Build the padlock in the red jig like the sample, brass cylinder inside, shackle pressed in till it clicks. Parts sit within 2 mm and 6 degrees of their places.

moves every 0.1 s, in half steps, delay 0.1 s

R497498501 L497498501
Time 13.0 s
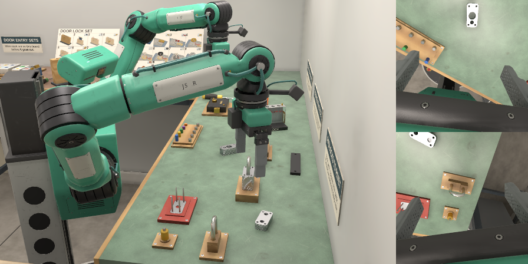C522 R528599444500600501522501402110e438565432 L517590583500600500523500403110e447552643

B500505502
B500516508
B500531515
B499544522
B499553526
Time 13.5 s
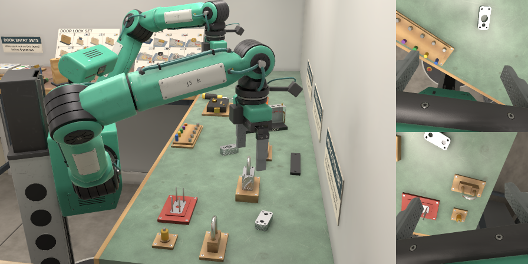C522 R530599457500600501525501403110e439565439 L514590595499600500526500403110e444552651

B498556528
B498554526
B499546523
B500536518
B500521511
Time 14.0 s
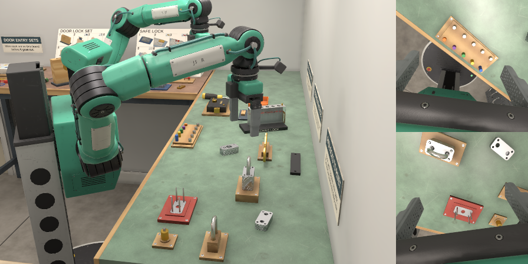C522 R531599501500600500535500406110e443565475 L501589637500600499536499407110e425552686

hold
hold
hold
hold
hold
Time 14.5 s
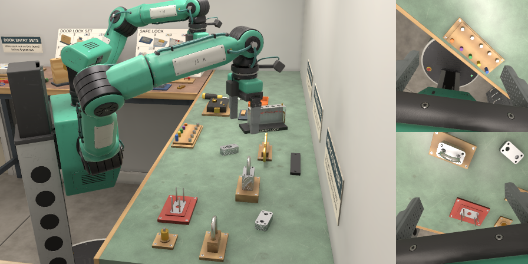C522 R531599502500600501535501406110e443565477 L501590637500600500536500407110e423552688

hold
hold
hold
R496498513500498500474
R496498532500496500500
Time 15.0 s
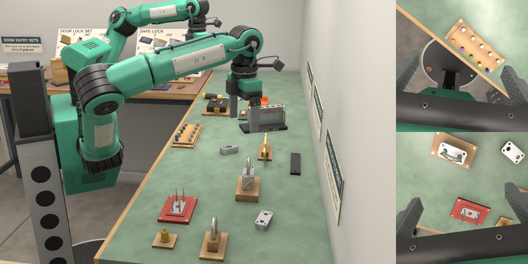C522 R531599503500600501536501407109e443565477 L501590638500600500536500407110e423552688

R494504559500484500500e524512497
R493512580500468500500e532516493
R494524591501450498500
R493532599501438498500
R491540600500432500500
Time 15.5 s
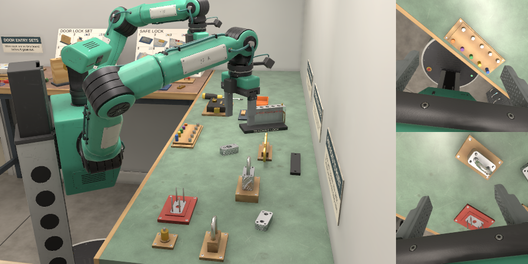C522 R530603522500600501561500421084e449566478 L501590638500600500536500407110e423552688

R493546601500430500500
R494552597500430500500
R493556594500430500500
R493558592502430501500
R495560589502430501500
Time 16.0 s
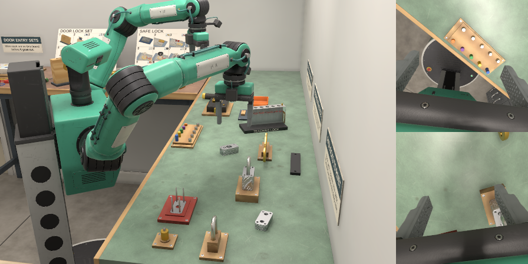C522 R529619551500600500598500481084e464568484 L501590638500600500536500407110e423552688

R496564585500430500500e567524526
R494566584500432500500e570528529
R496564577502446501500
R495556568503460499500
R495542549501476498500e540514526
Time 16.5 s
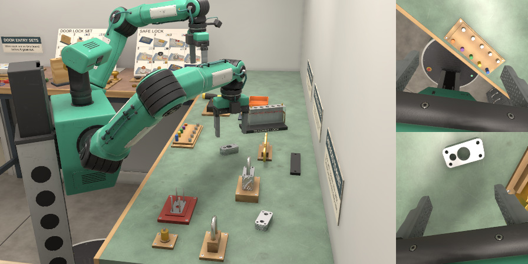C522 R528635571499600499595501532084e477572491 L501590638500600500536500407110e423552688

R497526530e536524512
R498510512
R499502504502500501500
hold
hold
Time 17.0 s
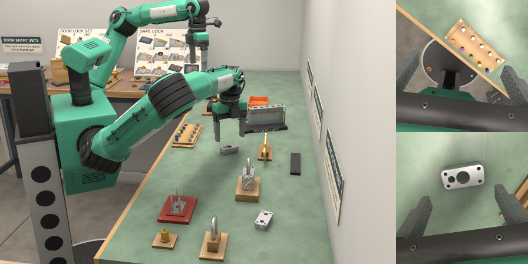C522 R528640576500600500592500539084e484575495 L501590638500600500536500407110e423552688

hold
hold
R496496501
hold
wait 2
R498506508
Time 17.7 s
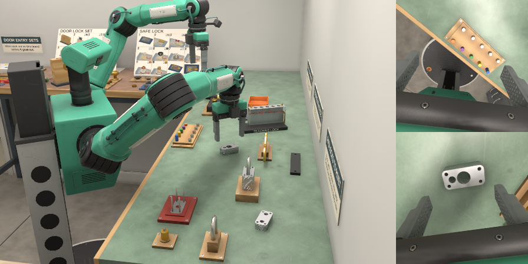C522 R528640576500600500592500539084e484575495 L501590638500600500536500407110e423552688

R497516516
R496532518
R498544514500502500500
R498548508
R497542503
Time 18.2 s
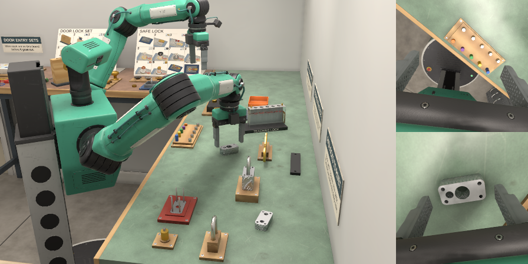C522 R527649579499600500592500538084e486576497 L501590638500600500536500407110e423552688

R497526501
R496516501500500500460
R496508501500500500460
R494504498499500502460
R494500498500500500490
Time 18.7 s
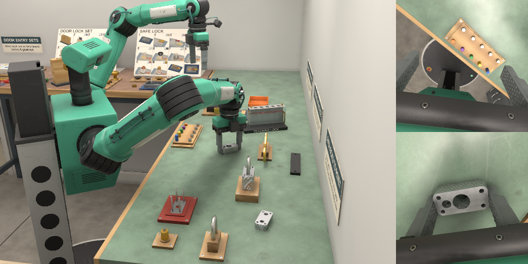C522 R528654580500600500592500538064e488577498 L501590639500600500536500407110e423552688

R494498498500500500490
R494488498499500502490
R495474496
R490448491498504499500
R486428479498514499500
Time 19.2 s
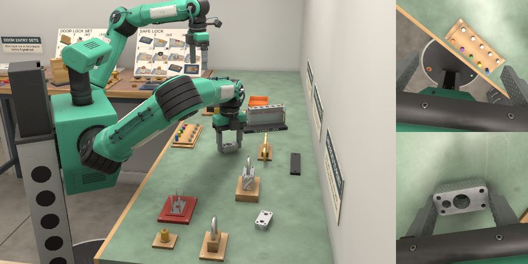C522 R528651579500600501593500538064e488577497 L501590638500600500536500407110e423552688

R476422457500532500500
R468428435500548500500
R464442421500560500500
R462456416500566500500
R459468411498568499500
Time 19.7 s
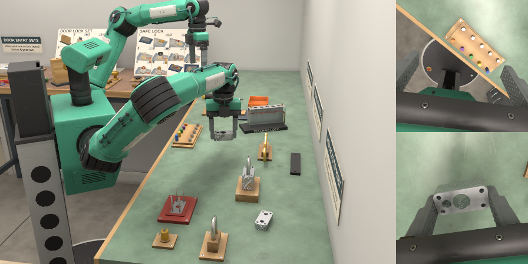C522 R521634564500600501600500498064e475575485 L500590638500600500536500407110e423552688

R458476409498568499500
R456484408500570500500
R457488406500568500500
R457492406498568499500
R459494407498568499500
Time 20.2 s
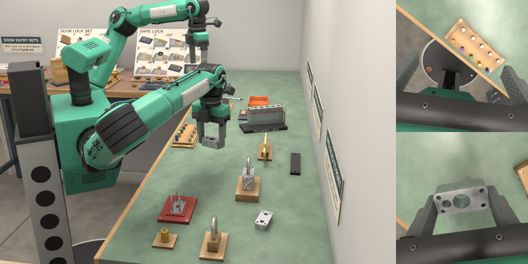C522 R509630536500600501575501434064e454589462 L501590638500600500536500407110e423552688

R462498416498562499500
R465500426500556500500e475594452
R467500433498550499500e481586462
R472500438498546499500e455542475
R470500442498544499500e418488486
